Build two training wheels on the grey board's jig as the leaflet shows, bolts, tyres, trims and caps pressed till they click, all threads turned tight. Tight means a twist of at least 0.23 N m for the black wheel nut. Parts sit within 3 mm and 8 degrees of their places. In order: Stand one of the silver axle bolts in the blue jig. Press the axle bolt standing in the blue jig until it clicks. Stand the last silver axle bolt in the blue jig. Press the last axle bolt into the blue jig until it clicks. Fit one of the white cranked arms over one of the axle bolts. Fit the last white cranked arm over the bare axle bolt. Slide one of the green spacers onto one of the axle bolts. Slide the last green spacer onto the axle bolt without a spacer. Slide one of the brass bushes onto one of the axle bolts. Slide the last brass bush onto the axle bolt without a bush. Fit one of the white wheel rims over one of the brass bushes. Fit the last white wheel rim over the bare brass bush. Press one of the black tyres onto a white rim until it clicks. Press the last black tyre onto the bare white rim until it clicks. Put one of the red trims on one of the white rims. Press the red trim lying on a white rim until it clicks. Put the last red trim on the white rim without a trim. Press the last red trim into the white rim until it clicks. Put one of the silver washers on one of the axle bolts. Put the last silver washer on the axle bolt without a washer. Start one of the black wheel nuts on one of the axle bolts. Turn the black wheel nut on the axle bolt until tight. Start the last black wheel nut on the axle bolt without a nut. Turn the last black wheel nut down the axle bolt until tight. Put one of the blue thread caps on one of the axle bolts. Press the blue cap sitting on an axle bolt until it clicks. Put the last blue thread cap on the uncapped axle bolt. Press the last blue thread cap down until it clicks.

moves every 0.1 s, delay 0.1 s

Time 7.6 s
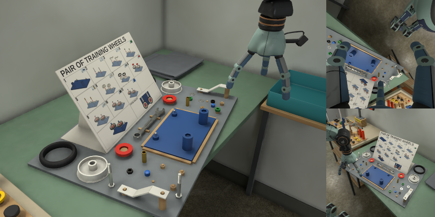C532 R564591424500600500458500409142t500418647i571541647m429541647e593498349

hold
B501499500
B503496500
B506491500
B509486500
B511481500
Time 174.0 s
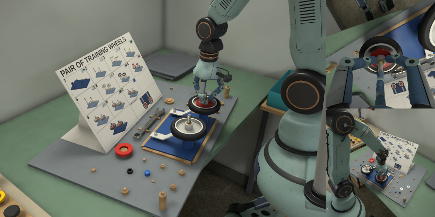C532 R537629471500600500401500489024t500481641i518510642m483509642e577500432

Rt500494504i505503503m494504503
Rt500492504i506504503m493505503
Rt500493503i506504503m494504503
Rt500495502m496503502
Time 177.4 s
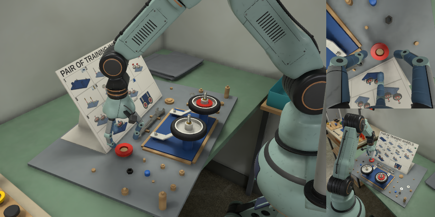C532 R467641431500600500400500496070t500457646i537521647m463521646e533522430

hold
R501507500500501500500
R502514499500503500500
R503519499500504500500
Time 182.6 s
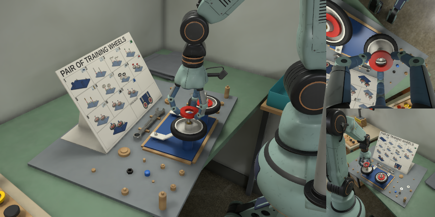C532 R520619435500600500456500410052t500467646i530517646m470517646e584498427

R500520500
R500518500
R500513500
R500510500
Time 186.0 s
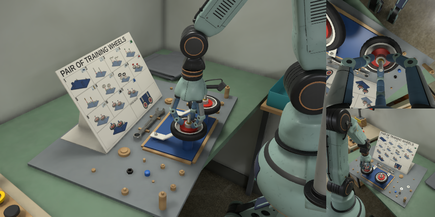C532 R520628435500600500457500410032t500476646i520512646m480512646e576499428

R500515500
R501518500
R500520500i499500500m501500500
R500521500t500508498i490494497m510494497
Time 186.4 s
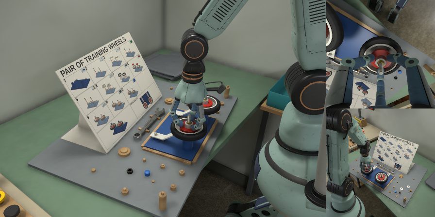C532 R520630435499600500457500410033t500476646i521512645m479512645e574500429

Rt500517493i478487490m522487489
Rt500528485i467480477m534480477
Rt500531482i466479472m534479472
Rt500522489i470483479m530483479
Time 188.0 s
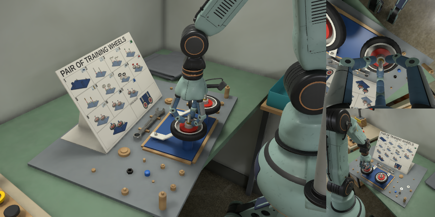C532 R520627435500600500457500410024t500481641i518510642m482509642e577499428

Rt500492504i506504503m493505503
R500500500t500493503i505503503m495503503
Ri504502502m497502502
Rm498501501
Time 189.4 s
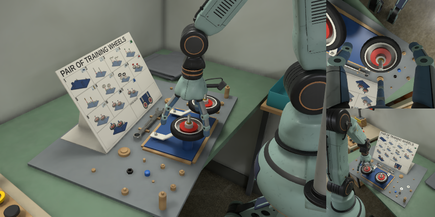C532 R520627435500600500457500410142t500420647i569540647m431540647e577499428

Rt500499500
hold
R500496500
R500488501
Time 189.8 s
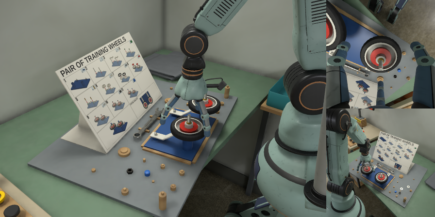C532 R520627435500600500457500410142t500418647i571541647m429541647e577499428

R502480505t500512500i490494500m510494500
R504474512500501500500
R506475520500502500500t500510499i491495499m509495499
R506483525500503500500t500507499i491495499m509495499
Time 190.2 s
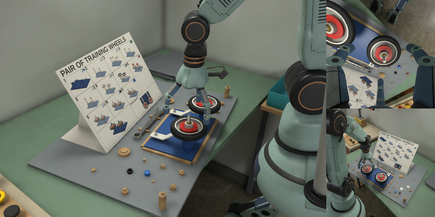C532 R521618438500600500456500410126t500429647i561535647m439535647e584498427

R507493528500503500500t500506500i490495500m510495500
R507498529500503500500t500506500i489494500m511494500
R508500529501502499500t500506500i489494500m511494500
R508501530501502499500t500507500i490494500m510494500
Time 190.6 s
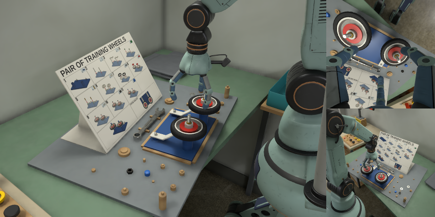C532 R524615450499600499452499412103t500437647i550529647m450529647e587497426

R508502530501503500500t500508500i490494500m510494500
R508502529501503500500t500509500i490494495m510494495
R508502530501503500500t500509500i490494492m510494492
R508502530500503500500t500509500i488493487m512493487
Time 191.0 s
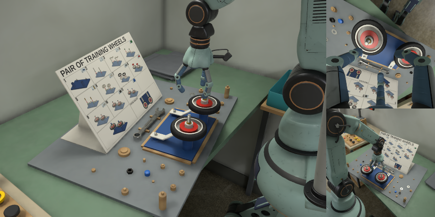C532 R528615463500600500449500414076t500447647i537521644m463521644e585498426

R508501530500503500500t500511496i490494490m510494490
R507501529501503499500t500512492i491495494m509494494
R508502529501503499500t500512489i497499498m503498498
R508502529501502500500t500512490i496497500m504498500
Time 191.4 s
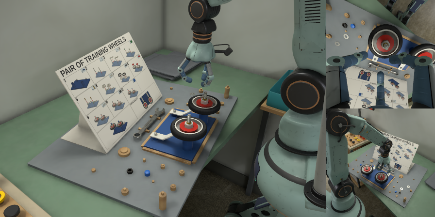C532 R531616476500600500445500417047t500461641i524514633m476514633e580499430

R508501530501502500500t500510493i497498500
R508501529501503500500t500507497
R508502529500503500500t500505499
R508502530500503500500t500495503i497498499m503498499
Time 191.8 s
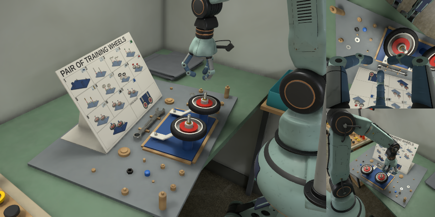C532 R534617489500600500442500419035t500473633i521512633m478513633e577500435

R508502530501503500500t500495501i499500500m501500500
R507501530501503500500t500503499
R507502529501503500500i501501500
R508504528
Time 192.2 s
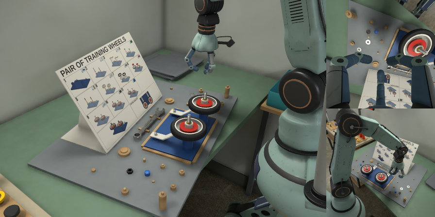C532 R537617502499600500438499421034t500473633i520512632m480512633e574502442

R508510527500502499500
R507517525500503499500
R504528519501502500500
R503541511
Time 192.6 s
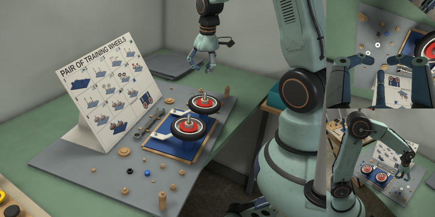C532 R540623513500600499435500424032t500476633i521512632m480512633e570506451

R502545505
R500540502
R500530500
R500520500
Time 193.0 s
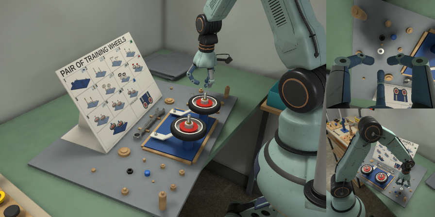C532 R541641516500600500435500424032t500476633i521512632m480512633e565513462

R500511500
hold
hold
hold
hold
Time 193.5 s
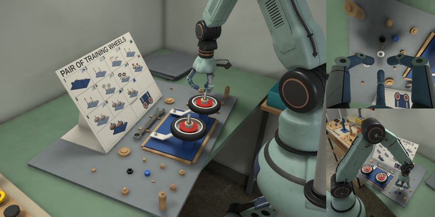C532 R541645516500600500435500424032t500476633i521512632m480512633e563515465

hold
R500508500
R499517500
R499525500
R499529500500501500500
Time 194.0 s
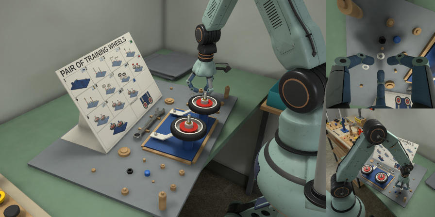C532 R541650516500600500435500424032t500476633i521512632m480512633e562517467

R499524500
R499516500
R500507500
hold
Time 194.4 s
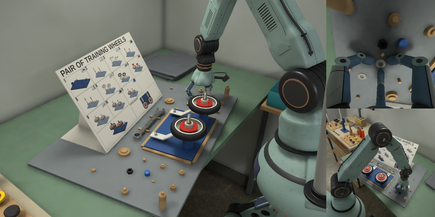C532 R540659516500600500435500424032t500476632i521512632m480512632e559522473

hold
Rt500504500i496498500m504497500
hold
Rt500504500
R500501500t500503500i496498500m504497500
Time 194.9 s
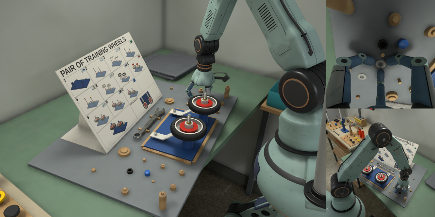C532 R540659516500600500435500424027t500479632i518511632m482511632e559522473

Rt500503500i496498500m504498500
Rt500503500i496497500m504498500
Rt500504500i496497500m504498500
Rt500504500i496497500m504498500
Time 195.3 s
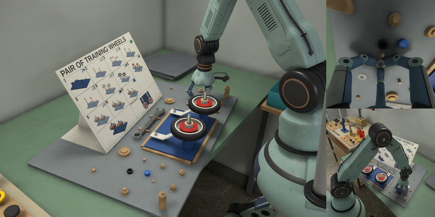C532 R540659516500600500435500424018t500482632i514509632m486508632e559523473

Rt500501499i498499499m502499499
Rt500502497i496497496m505497496
hold
hold
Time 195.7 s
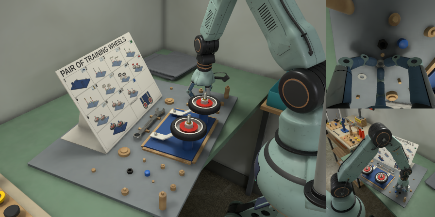C532 R540659516500600500435500424018t500482632i514508632m486508633e559522473

Ri496498498
hold
hold
R500497500
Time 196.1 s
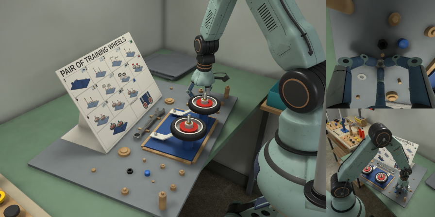C532 R540659516500600500435500424018t500482632i514508632m486508632e559523473

R500492500
R500483500
R500473498
R499463490
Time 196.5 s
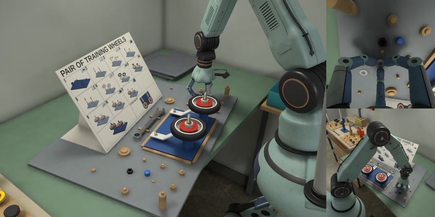C532 R540653515500600500435500424018t500482632i514508632m486508632e560520471

R498457479
R497459467
R496466458
R495469454
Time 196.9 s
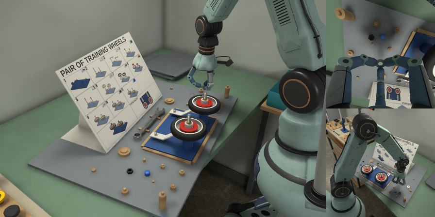C532 R539636505500600501435501424018t500482632i514508632m486508632e566509456

R495470453
R496470453
R496470455
R496472458
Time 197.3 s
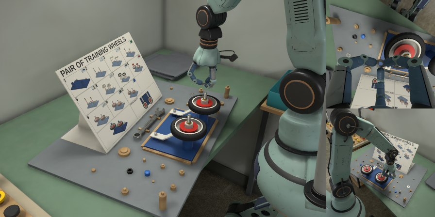C532 R538623485500600501435501424018t500482632i514508632m486508632e575501437

R496478464
R497491476
R498502488
R499504496
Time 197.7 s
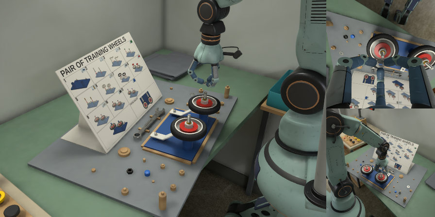C532 R537616471500600501435501424018t500482632i514508632m486508632e585498426

R499502499
R500501500499500500500
hold
hold
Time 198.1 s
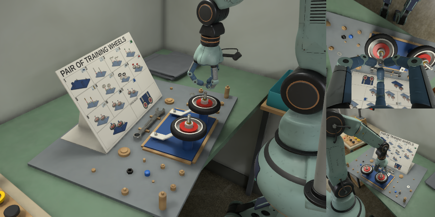C532 R537617471500600500435500424018t500482632i514508632m486508632e584498426

hold
hold
R500507499t500502499i495498497m504498497
R500514499
R500515499
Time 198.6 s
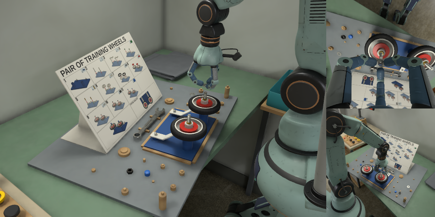C532 R537618471500600500435500424018t500482632i514508632m486508632e584498427

R500513499
R500514500
R500516500
R500514500
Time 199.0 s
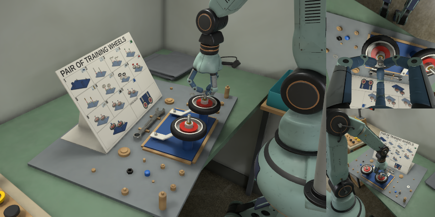C532 R537625471500600500435500424018t500482632i514508632m486508632e580499430

R500510500i496498497m503498498
R500506500t500501500i499499500m501499500
Rt500499500i501501500m499501500
Rt500497500i503502500m497502500
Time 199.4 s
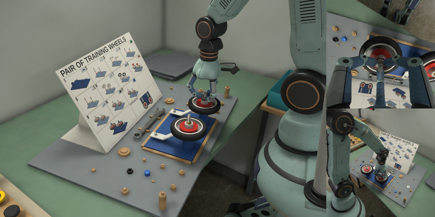C532 R537629471500600500435500424018t500482632i514508632m486507632e577500433

Rt500496500i504502500m496502500
Ri504502500m496502500
Rt500499500m498502500
hold
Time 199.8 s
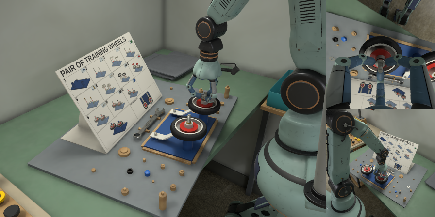C532 R537629471500600500435500424026t500478632i517510632m482509632e577500433

Rm499501500
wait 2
R500492500t500498500i502501500m498501500
R500482501
R500471505500499500500
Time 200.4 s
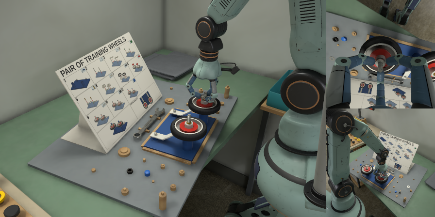C532 R536628471500600500435500424029t500478632i519511632m481511632e578499432

R500466511500498500500
R498477524500496500500
R497495537500494500500
R496511545500493500500
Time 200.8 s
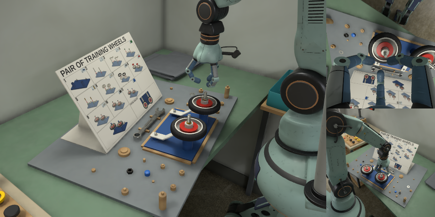C532 R536616476500600500437500422032t500476632i521512632m479512632e582498428

R496521548500493500500
R497525547501493500500
R497526547501492500500
R497526547501492500500
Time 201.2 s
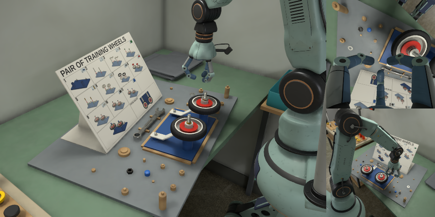C532 R535623496500600499446499416032t500476632i521512632m479512632e572503443

R497526548501493500500
R497526548501493500500
R497526546501493500500
R497523539501494500500
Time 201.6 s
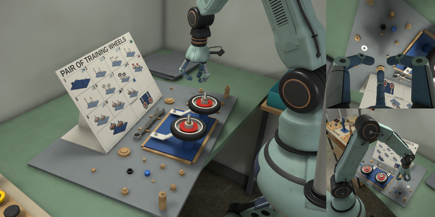C532 R533634516500600499456499410032t500476632i521512632m479512632e564513461

R497520530501495500500
R498517518
R500513508
R500507502501499501500
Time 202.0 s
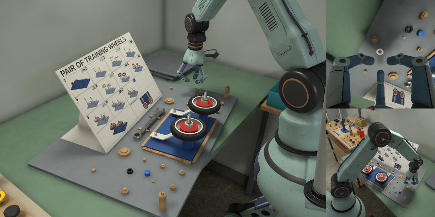C532 R532643530500600499462499407032t500476632i521512632m479512632e560522473

R500502500
R500500500501500500500
hold
hold
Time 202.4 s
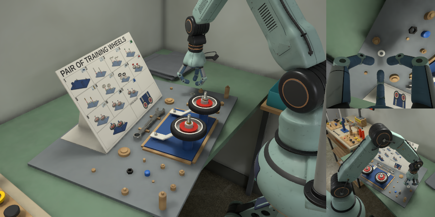C532 R532645530500600500463500407032t500476632i521512632m479512632e560523474

R500508499
R500517499
R500525499
R500528499
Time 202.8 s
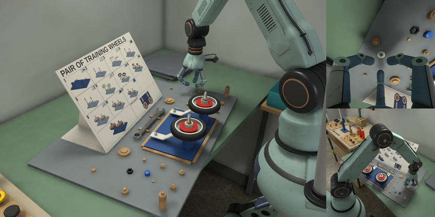C532 R532649530500600500463500407032t500476632i521512632m479512632e559524475

R500524499
R501516500
R500507500
R500502500
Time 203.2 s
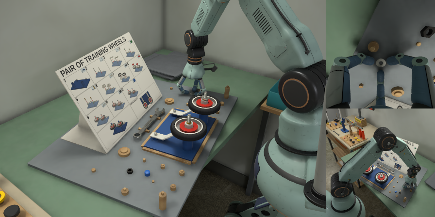C532 R532658530500600500463500407032t500476632i521512632m479512632e556529479

Rt500506500i496498500m504498500
hold
hold
Rt500503500i496498500m504498500
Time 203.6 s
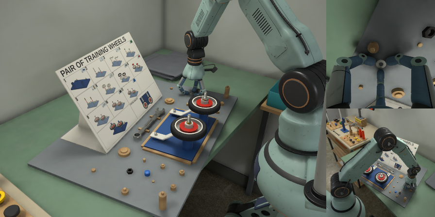C532 R532659530500600500463500407026t500480632i518510632m482511632e556530479

Rt500503501i496498501
Rt500503500m504498500
Rt500504500i496498500m504498500
Rt500499500i498499500m500500501
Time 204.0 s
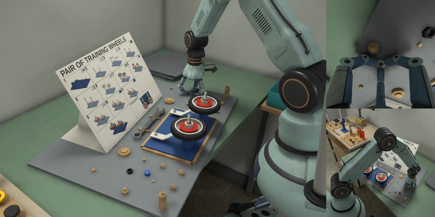C532 R532659530500600500463500407018t500484633i515509633m485509632e556530479

Rt500501498i497498498m502498498
Rt500503497i495497496m505497496
Rt500503498m504498497
R500501500i495498497
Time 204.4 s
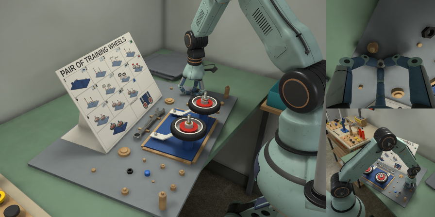C532 R532659530500600500463500407018t500484632i515508632m485508632e556530479

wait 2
R500497500
R500492500
R500482500
R500472499
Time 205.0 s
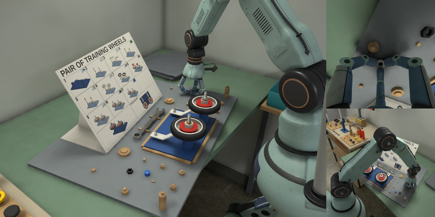C532 R532657530500600500463500407018t500484632i515509632m485508632e557529479

R499460495
R498454488
R496460473
R494472458
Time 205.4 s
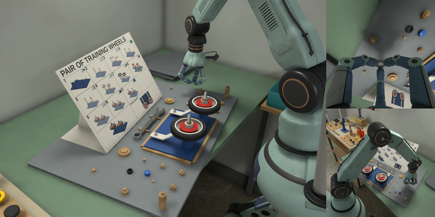C532 R532641527500600501463501407018t500484632i515509632m485508632e561519470

R492480450
R492484447
R493485447
R492485446
